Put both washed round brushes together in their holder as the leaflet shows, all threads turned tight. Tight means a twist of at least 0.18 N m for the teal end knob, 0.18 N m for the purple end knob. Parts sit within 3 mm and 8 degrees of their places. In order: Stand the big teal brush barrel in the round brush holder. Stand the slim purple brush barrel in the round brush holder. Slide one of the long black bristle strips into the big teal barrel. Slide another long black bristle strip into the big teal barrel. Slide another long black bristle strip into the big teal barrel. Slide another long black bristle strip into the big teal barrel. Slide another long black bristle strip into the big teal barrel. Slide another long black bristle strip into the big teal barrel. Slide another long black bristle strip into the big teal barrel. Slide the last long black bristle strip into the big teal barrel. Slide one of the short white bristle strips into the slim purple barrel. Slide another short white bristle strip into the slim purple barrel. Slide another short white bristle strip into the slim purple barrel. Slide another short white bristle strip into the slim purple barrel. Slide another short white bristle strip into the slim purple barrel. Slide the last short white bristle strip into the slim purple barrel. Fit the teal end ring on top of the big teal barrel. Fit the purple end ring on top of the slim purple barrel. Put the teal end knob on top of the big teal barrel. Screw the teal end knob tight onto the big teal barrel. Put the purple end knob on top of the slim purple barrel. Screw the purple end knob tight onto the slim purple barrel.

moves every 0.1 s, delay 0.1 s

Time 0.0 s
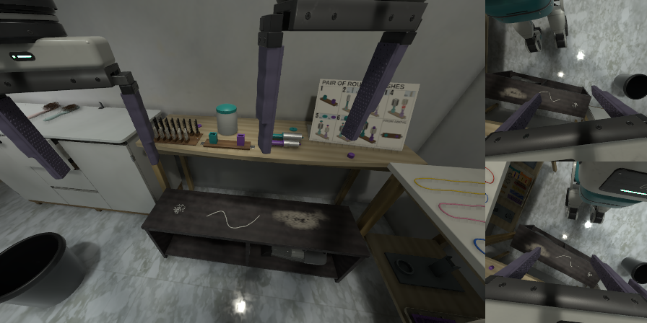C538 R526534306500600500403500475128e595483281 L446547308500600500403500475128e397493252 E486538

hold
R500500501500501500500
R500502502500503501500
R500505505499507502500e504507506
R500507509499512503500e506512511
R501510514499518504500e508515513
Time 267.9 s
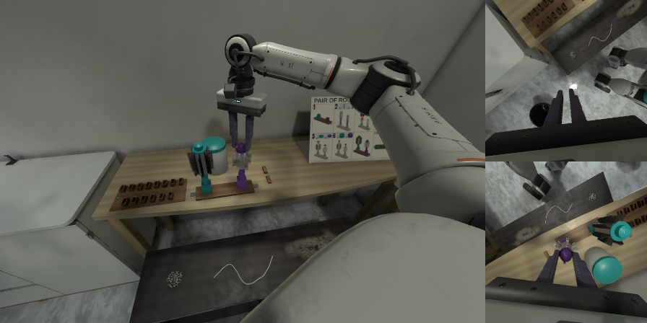C540 R501581367500600500403500525036e569526338 L393568269503600510595500468015e381517190 E465540

R499500500500450500500
R500500500500450500500
R501500500500451500500
R500500500500455500500
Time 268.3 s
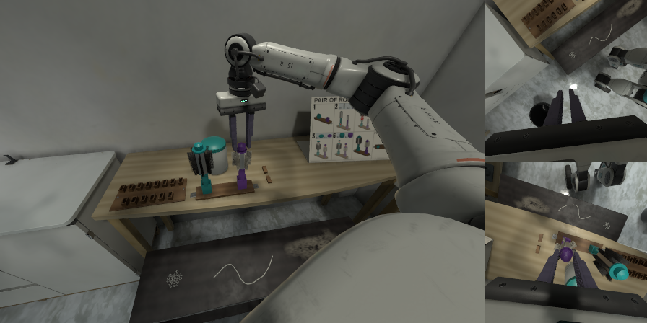C540 R500581366500600500412500452036e569527338 L393568269503600510595500468015e381517190 E465540

R500500500500464500500
R500500500500480500500e499497500
hold
hold
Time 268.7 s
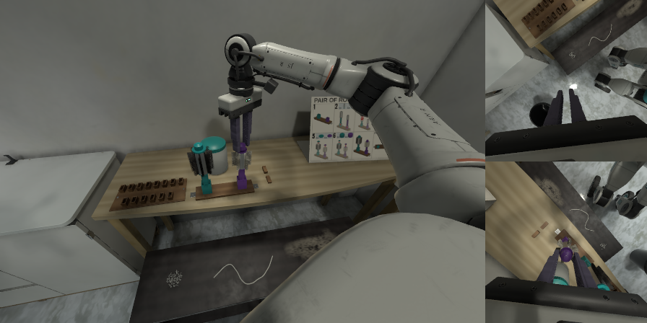C540 R500581367500600500434500425036e569527338 L393568269503600510595500468015e381517190 E465540

R500500500501500500484
hold
R500500500
hold
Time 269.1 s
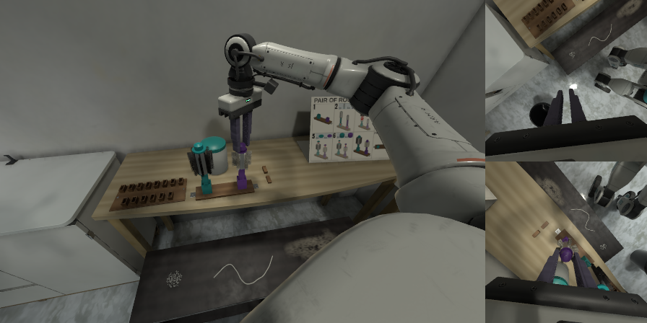C540 R500581366500600500434500425036e569527338 L393568269503600510595500468015e381517190 E465540

hold
hold
R500500500500505500500
R500500500500518500500
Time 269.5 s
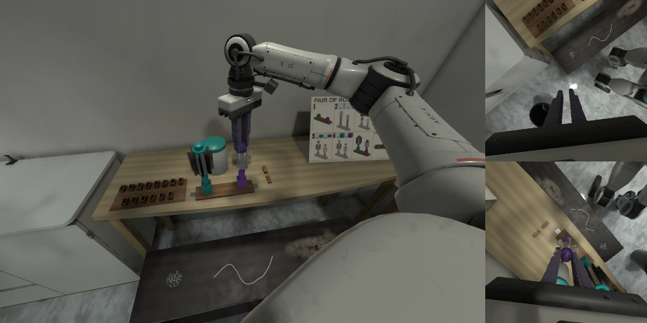C540 R500581366500600500432500427026e569527338 L393568269503600510595500468015e381517190 E465540

R500500500500531500490
R500500500500542500500
R500500500500548500500
R500500500500550500500
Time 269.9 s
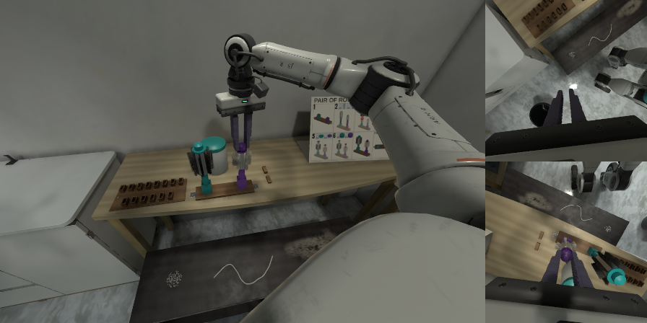C540 R500581366500600501403500477026e569527338 L393568269503600510595500468015e381517190 E465540

R500500500500550500500e501496499
R500500500500550501500
R500500500500550501500
R500500500500550500500
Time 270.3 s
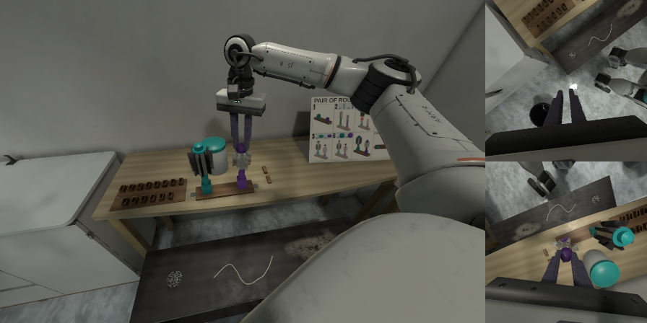C540 R501581366500600500414500550026e569526338 L393568269503600510595500468015e381517190 E465540

R499500500500551500500
R500500500500551501500e501495499
R500500500500550501500
R500500500500550501500
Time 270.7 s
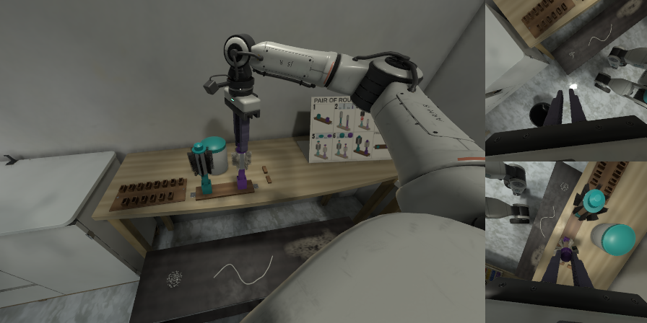C540 R501581366500600500473500596026e569525337 L393568269503600509595500468015e381517190 E465540

R499500500500550500500
R499500500500550500500
R500500500501550500500
R500500500501551500500
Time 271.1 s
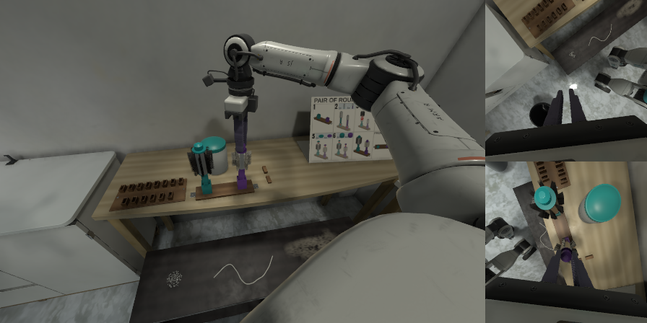C540 R500581366500600500546500589026e569524337 L393568269503600510595500468015e381517190 E465540

R500501500500551501500e501495499
R500501501500550500500
R500501500500550500500
R500501500500550500500
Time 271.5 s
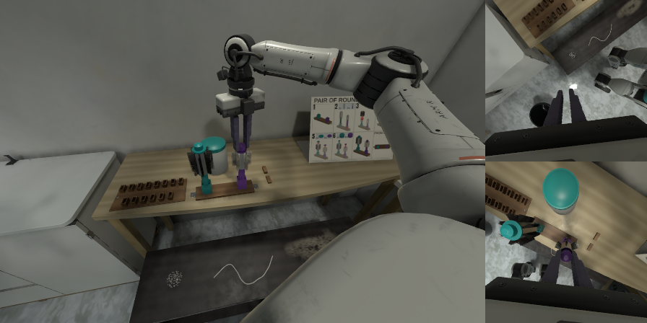C540 R500582366500600500595500532026e569523337 L393568269503600510595500468015e381517190 E465540

R500501500500550500500
R500501500500550500500
R500501500500550500500
R500501500500551500500e499494499
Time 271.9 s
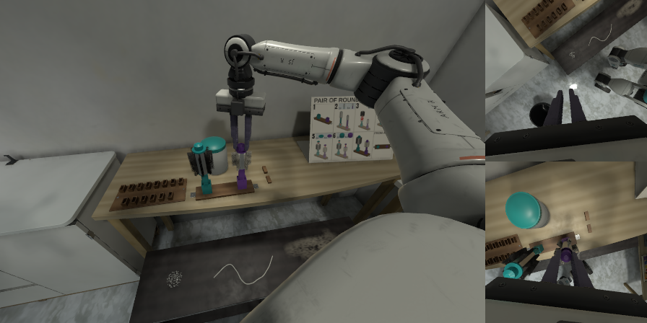C540 R500582366500600500591500458026e569522337 L393568269503600510595500468015e381517190 E465540

R500501500500551500500
R500501500500550500500
R500501500500549500500
R500501500500545500500
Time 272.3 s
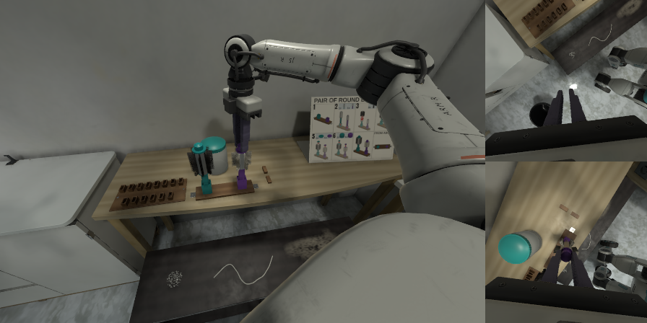C540 R500582366500600500537500407026e569521336 L393568269503600510595500468015e381517190 E465540

R500501500500537500500
R500501500500520500500
R500501500500506500500
hold
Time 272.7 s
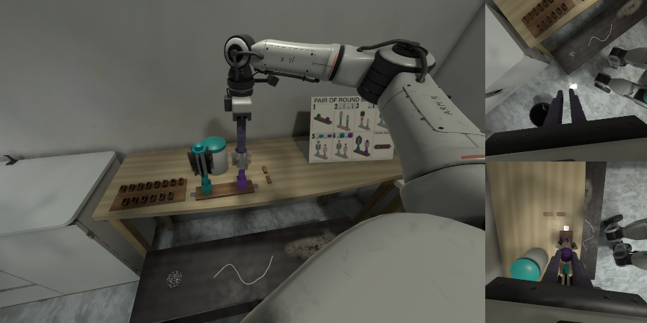C540 R500582366500600500503500400026e569520336 L393568269503600510595500468015e381517190 E465540

hold
R500501500500500500510
hold
R500501500500499500500
hold
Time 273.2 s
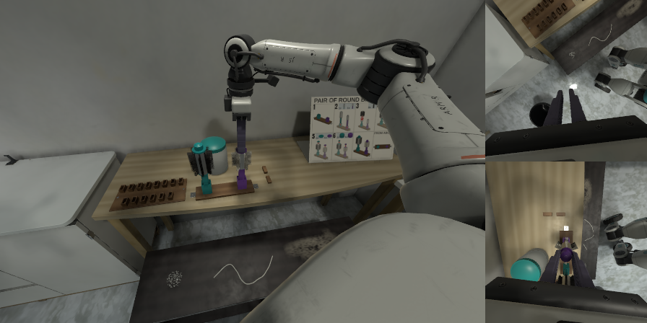C540 R500582366500600500503500400036e569520336 L393568269503600510595500468015e381517190 E465540

R500499501500495500500
R500499500500482500500
R500500500500468500500
R500500500500458500500e500500500
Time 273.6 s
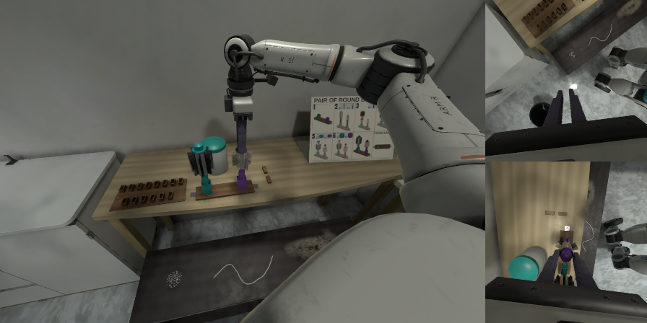C540 R500582366500600500522500402036e569521336 L393568269503600510595500468015e381517190 E465540

R500500500500453500500
R500500500500450500500
R500500500500450500500
R500500501500450500500
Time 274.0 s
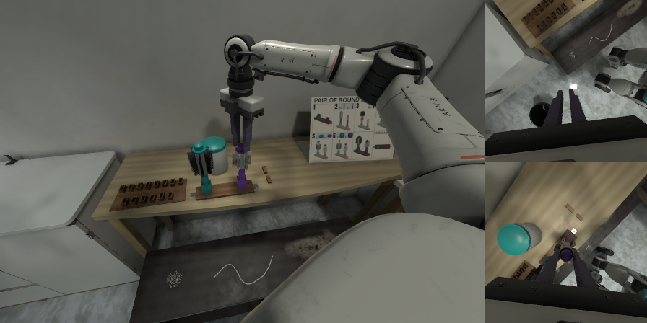C540 R500582366500600500581500441036e569522337 L393568269503600510595500468015e381517190 E465540

R500500500500450500500
R500500500500450500500e500500500
R500500500500449500500
R500500500500449500500
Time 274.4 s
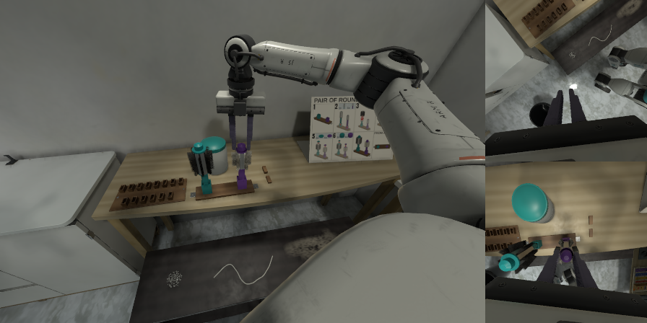C540 R500582367500600500599500513036e569523337 L393568269503600510595500468015e381517190 E465540

R500500500500450500500
R500500500500450500500
R500500500500450500500
R500500500500450500500e501501500
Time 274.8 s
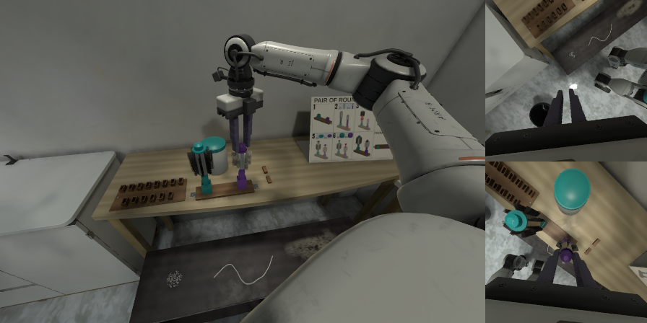C540 R500582366500600500563500578036e569525337 L393568269503600510595500468015e381517190 E465540

R500500500500450500500
R500500500500450500500
R500500500500450500500
R500500500500450500500
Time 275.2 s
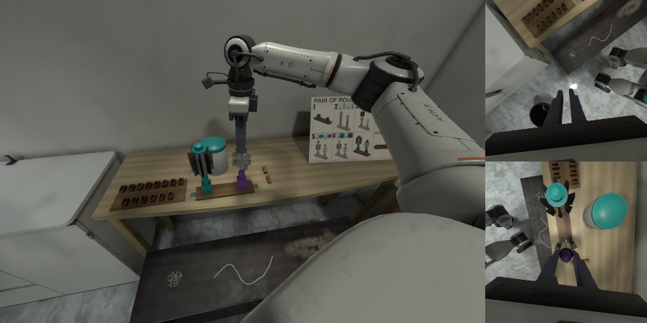C540 R500582366500600500492500600036e569526338 L393568269503600510595500468015e381517190 E465540

R500500500500450500500e500500500
R500500500500450500500
R500500500500449500500
R500500500500449500500
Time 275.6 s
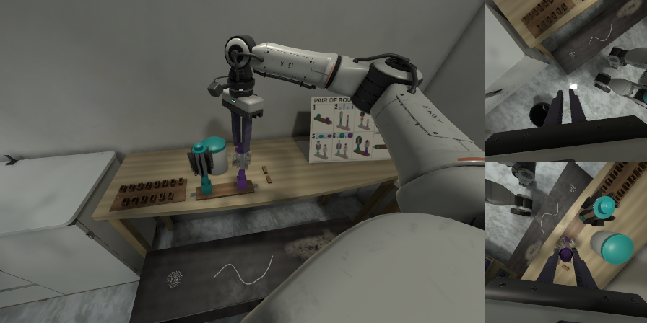C540 R500582367500600500425499567036e569526338 L393568269503600510595500468015e381517190 E465540

R500500500500450499500
R500500500500450499500e499499500
R500500500500450500500
R500500500500450500500
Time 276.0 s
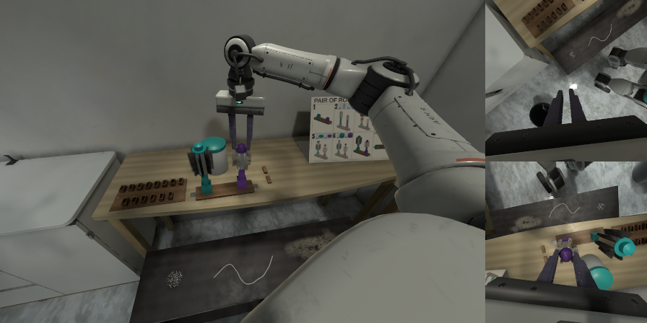C540 R500582366500600500400500496036e569527338 L393568269503600510595500468015e381517190 E465540

R500501500500451500500
R500500500500455500500
R500500500500463500500
R500500500500480500500
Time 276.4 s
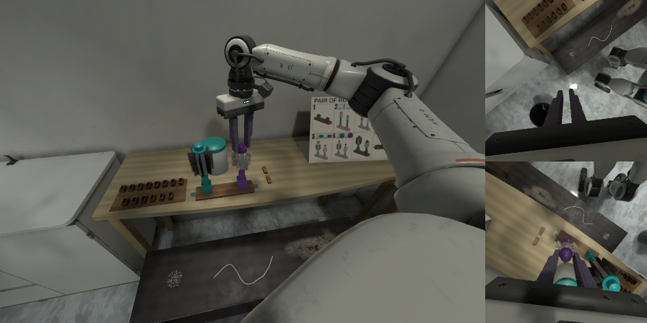C540 R500582366500600500426500433036e569528338 L393569269503600509595500468015e381517190 E465540

R500500500500494500500
hold
R500500500500500500484
hold
hold
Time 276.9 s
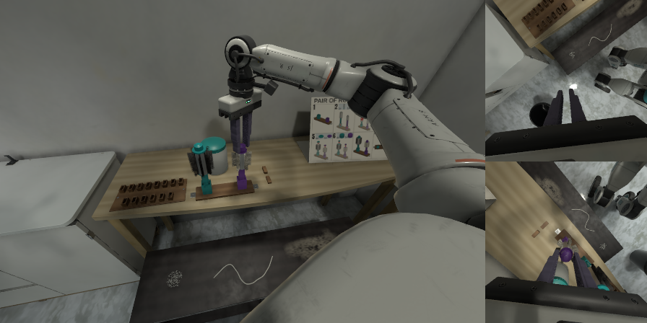C540 R500582367500600500434500425036e569529338 L393569269503600510595500468015e381517190 E465540

hold
hold
hold
R500500500500505500500
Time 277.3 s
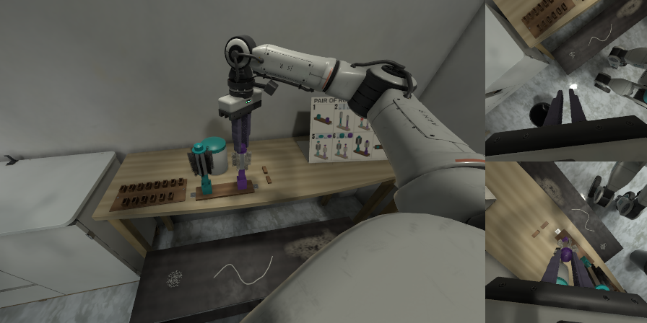C540 R500582367500600500434500425026e569529338 L393569269503600510595500468015e381517190 E465540

R500500500500518500490
R500500500500532500500e500495499
R500500500500542500500
R500500500500547500500
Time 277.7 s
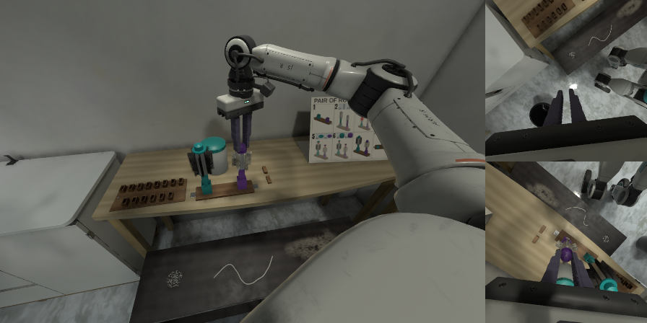C540 R500582367500600500413500452026e569527338 L393568269503600510595500468015e381517190 E465540

R500500500500550500500
R500500500500551500500
R500500500500550500500
R500500500500550500500e501496499
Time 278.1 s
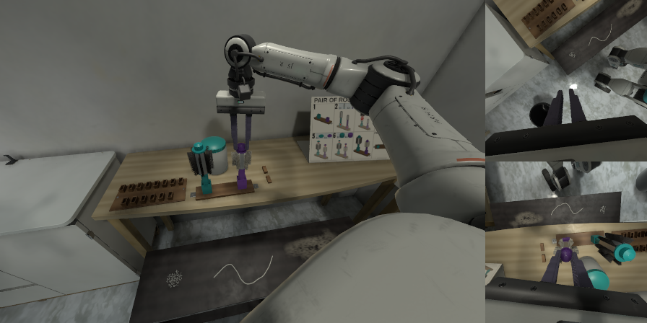C540 R500582367500600500403500524026e569527338 L393568269503600510595500468015e381517190 E465540

R500500500500550500500
R500500500500550500500
R500500500500550500500
R500500500500551500500
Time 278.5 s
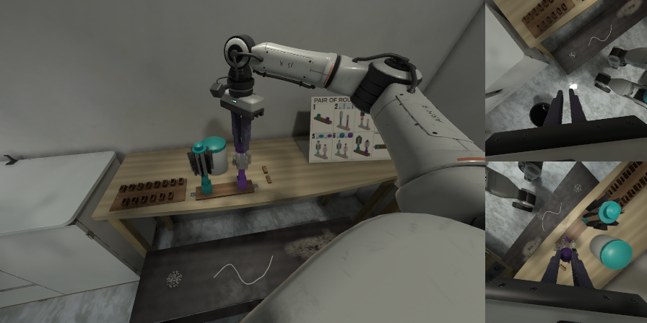C540 R500582367500600500446500584026e569526338 L393568269503600510595500468015e381517190 E465540

R500500500500551500500e501496499
R500500500500550501500
R500500500500550500500
R500500500500550500500
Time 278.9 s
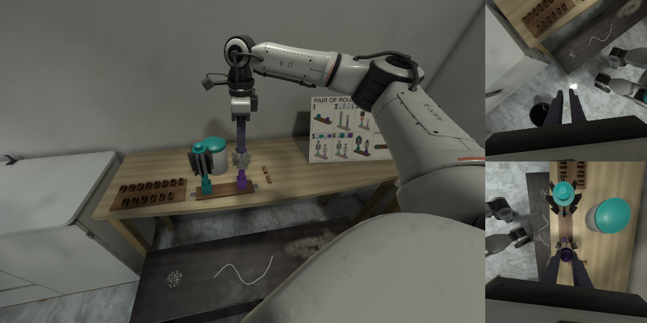C540 R501582366500600500519500598026e569525337 L393568269503600510595500468015e381517190 E465540

R500500500500550500500
R500500500500550500500e501496499
R500500500500551500500
R500500500500551500500
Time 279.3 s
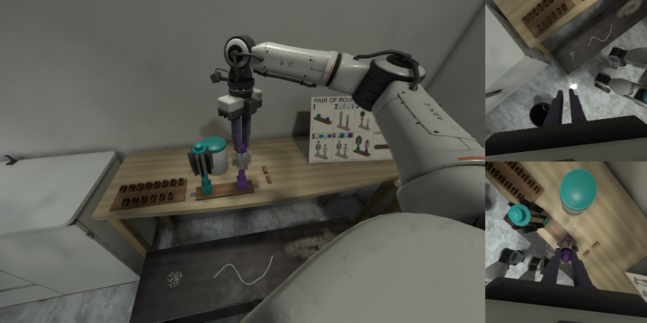C540 R501582366500600500582500558026e569524337 L393568269503600510595500468015e381517190 E465540

R500500500500550500500
R500500500500550500500
R500500500501550500500e500495499
R500500500501550500500
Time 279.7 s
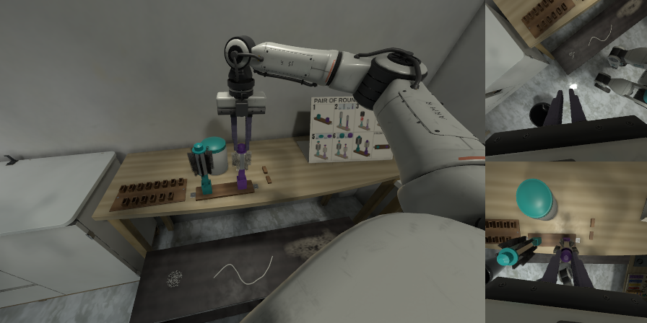C540 R501582366500600500599500485026e569523337 L393569269503600509595500468015e381517190 E465540

R500500500500550500500
R500500501500551500500
R500500500500551500500
R500500500500549500500e501495498
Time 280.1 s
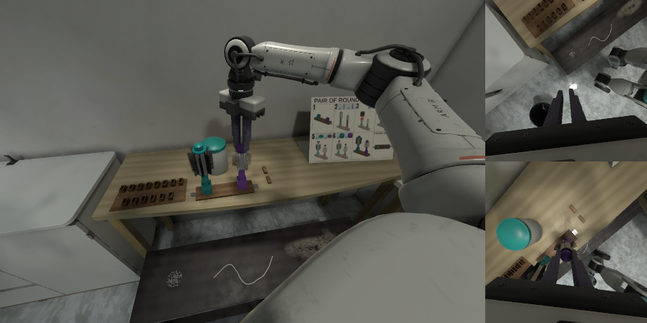C540 R500582366500600500561500421026e569522337 L393569269503600510595500468015e381517190 E465540

R500500500500545500500
R500500500500537500500
R500500500500520500500
hold
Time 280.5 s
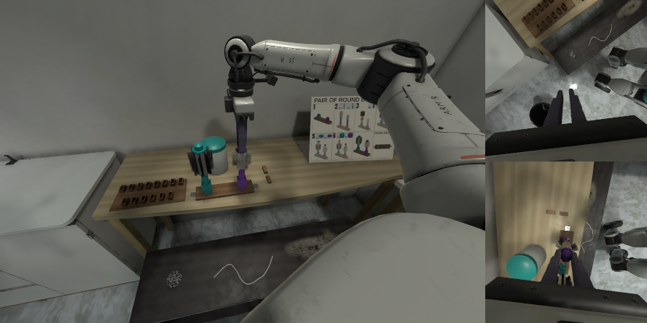C540 R501582366500600500506500400026e569520336 L393568269503600510595500468015e381517190 E465540

hold
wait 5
R501500499500500500510
hold
hold
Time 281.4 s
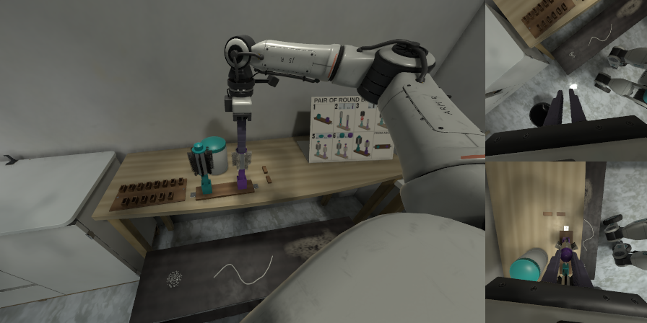C540 R501582366500600500504500400026e569520336 L393568269503600509595500468015e381517190 E465540

R500500500
R500500501500496500500
R500500500500482500500
R500500500500467500500
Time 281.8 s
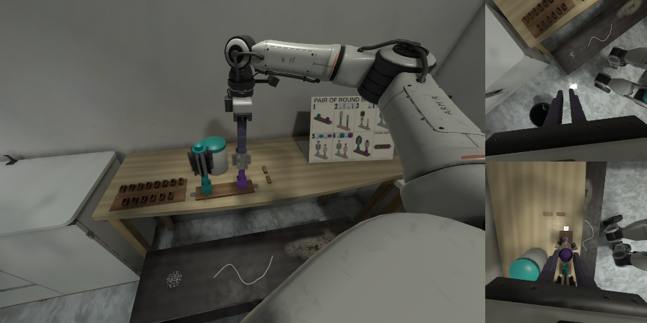C540 R501582366500600500510500401036e569521336 L393568269503600510595500468015e381517190 E465540

R500501500500457500500
R500500500500451500500
R500500500500448500500e500500500
R500500500500448500500
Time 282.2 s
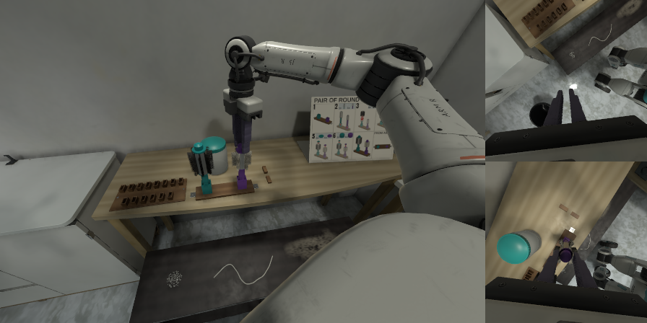C540 R501582366500600500570500429036e569522337 L393568269503600510595500468015e381517190 E465540

R500500500500448500500
R500500500500448500500
R500500500500448500500
R500500500500448500500
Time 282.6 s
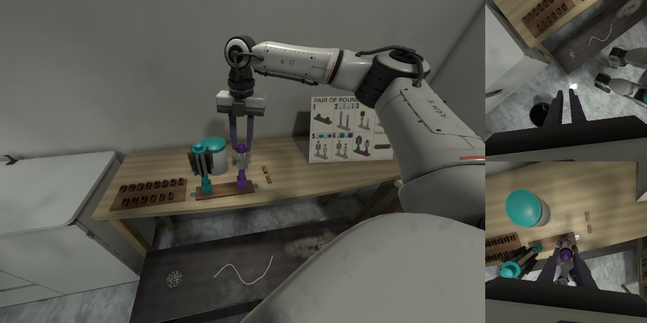C540 R501582366500600500600500499036e569523337 L393568269503600510595500468015e381517190 E465540

R500500500500448500500e500500500
R500500500500448500500
R499500500500448501500
R500501500500448500500
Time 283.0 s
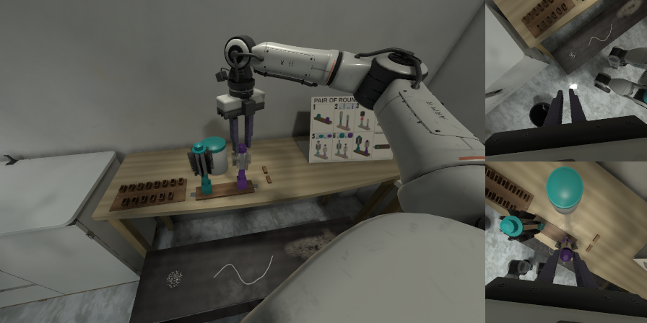C540 R501582366500600500571500570036e569524337 L393568269503600510595500468015e381517190 E465540

R500500500500448500500
R500499500500448500500
R500500501500448500500e500500500
R500500500500448500500
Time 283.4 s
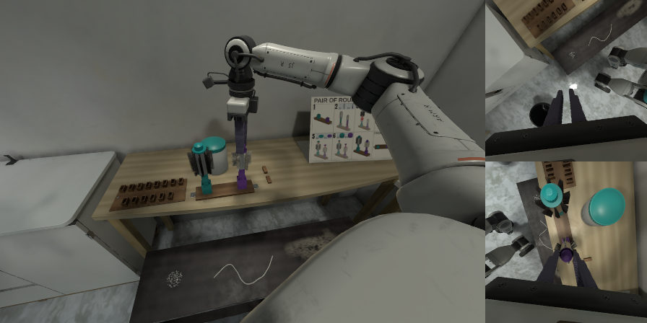C540 R501582366500600500500500600036e569525337 L393568269503600510595500468015e381517190 E465540

R500500500500448500500
R500501500500448500500
R500500500500448500500
R500500500500448500500e500500500
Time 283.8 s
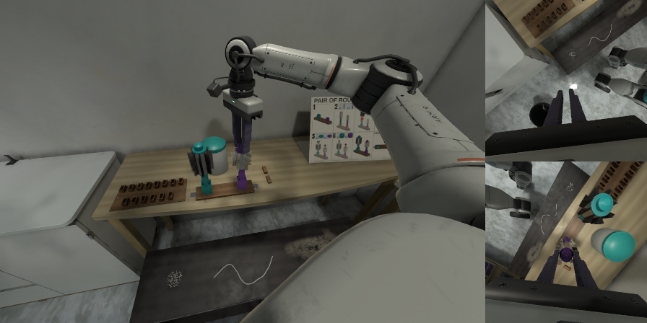C540 R501582366500600500429500570036e569527338 L393568269503600510595500468015e381517190 E465540

R500500500500448500500
R500500500500448500500
R500500500500448499500
R500500500500449499500
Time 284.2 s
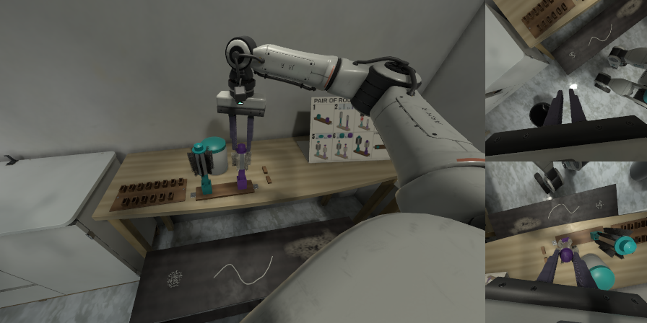C540 R501582366500600500400500499036e569528338 L393569269503600510595500468015e381517190 E465540

R500500500500453500500
R500500500500462500500e502499499
R500500500500480500500
R499500500500494500500
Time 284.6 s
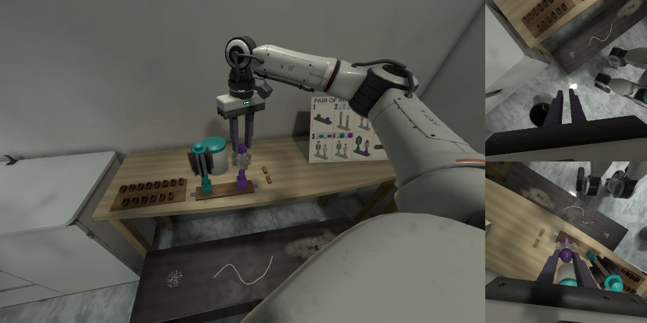C540 R501582366500600500419500441036e569527338 L393568269503600509595500468015e381517190 E465540

R500500500
R500500500500500500484
hold
hold
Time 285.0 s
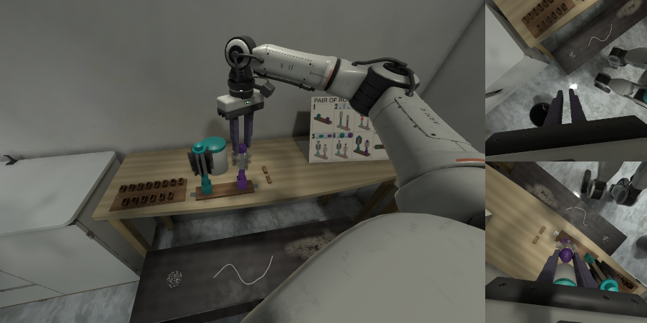C540 R501582366500600500421500439032e569528338 L393568269503600510595500468015e381517190 E465540

hold
R500500500500505500500
R500500500500518500500
R500500500500531500490
